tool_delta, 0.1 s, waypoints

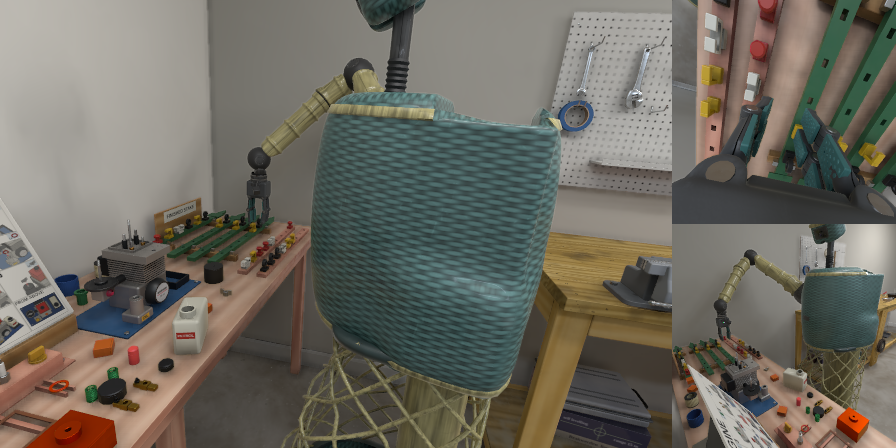R -279 414 1360, -1 100 1, -98 -1 20, 40. Base. Camera 529, 2 29 96, 100 -7 0

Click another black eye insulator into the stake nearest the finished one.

R567433500501499502500 B500500500
